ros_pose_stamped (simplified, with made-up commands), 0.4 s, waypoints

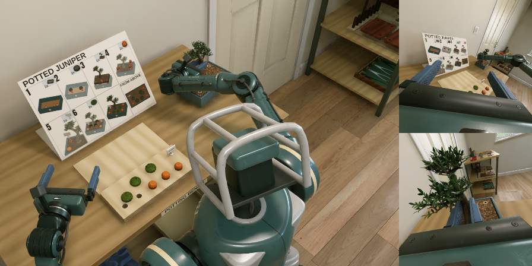R 635 -452 945, 18 -96 -20, -98 -18 -2, 19. L 405 229 1106, 66 -75 -7, -75 -66 4, 110. Base. Camera -284 447 1957, 48 -47 -74, -70 -72 0
right_pose: {position: {x: 0.6355, y: -0.4516, z: 0.9448}, orientation: {x: 0.590, y: -0.499, z: 0.493, w: 0.399}}
right_gripper: {position: 0.0186}
left_pose: {position: {x: 0.4050, y: 0.2291, z: 1.1064}, orientation: {x: 0.672, y: -0.288, z: 0.616, w: 0.292}}
left_gripper: {position: 0.1100}
base: {forward: 0.0000, left: 0.0000, turn_left: 0.000}

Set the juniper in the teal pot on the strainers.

right_pose: {position: {x: 0.6349, y: -0.4509, z: 0.9412}, orientation: {x: 0.590, y: -0.498, z: 0.493, w: 0.400}}
right_gripper: {position: 0.0132}
left_pose: {position: {x: 0.4046, y: 0.2296, z: 1.1066}, orientation: {x: 0.672, y: -0.288, z: 0.616, w: 0.292}}
base: {forward: -0.0002, left: -0.0001, turn_left: 0.000}
